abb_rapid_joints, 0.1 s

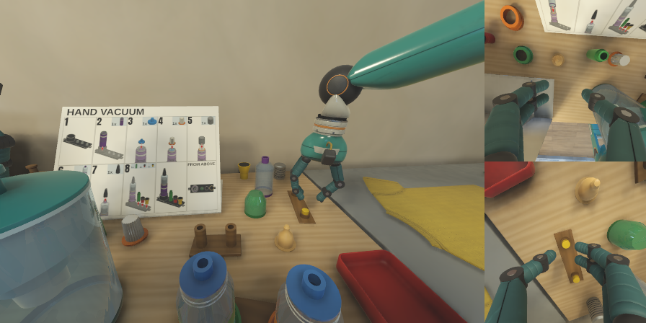R joints 91 57 -92 88 96 -65 -21, 522 -206 852, 3 7 -100, 36 93 8, 28, tips 0 -23 145, 12 22 147, -12 22 147. L joints 109 86 -106 104 -76 72 -54, 450 361 965, 0 1 -100, 1 -100 -1, 50, tips 0 34 145, 12 -33 147, -12 -33 147. Torso joints 472. Base. Head -5 21. Camera 200 -9 1063, 93 -9 -35, -10 -100 0
T_ROB_R: MoveAbsJ [91.2,57.5,-91.9,88.0,96.1,-64.7,-20.7], vmax, fine, tool0;
T_ROB_R: g_MoveTo 27.8;
T_ROB_R: Set_thumb [0.0,-22.7,145.3];
T_ROB_R: Set_index [11.5,22.4,146.8];
T_ROB_R: Set_middle [-11.5,22.1,146.9];
T_ROB_L: MoveAbsJ [109.3,85.6,-105.5,104.3,-75.7,72.1,-53.8], vmax, fine, tool0;
T_ROB_L: g_MoveTo 49.9;
T_ROB_L: Set_thumb [0.0,34.0,145.5];
T_ROB_L: Set_index [11.5,-32.8,147.1];
T_ROB_L: Set_middle [-11.5,-33.2,147.0];
Set_torso [471.9];
Set_base [0.0,0.0,0.0];
Set_head [-5.5,20.7];

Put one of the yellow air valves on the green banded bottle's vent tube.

T_ROB_R: MoveAbsJ [90.8,57.2,-92.0,87.9,95.6,-64.3,-20.5], vmax, fine, tool0;
T_ROB_R: g_MoveTo 28.0;
T_ROB_R: Set_thumb [0.0,-22.6,145.3];
T_ROB_R: Set_index [11.5,22.8,146.8];
T_ROB_R: Set_middle [-11.5,22.5,146.8];
T_ROB_L: MoveAbsJ [109.3,85.6,-105.5,104.2,-75.6,72.1,-53.8], vmax, fine, tool0;
T_ROB_L: g_MoveTo 50.0;
T_ROB_L: Set_thumb [0.0,33.6,145.4];
T_ROB_L: Set_index [11.5,-32.9,147.0];
T_ROB_L: Set_middle [-11.5,-33.6,146.9];
Set_base [0.0,0.1,0.0];
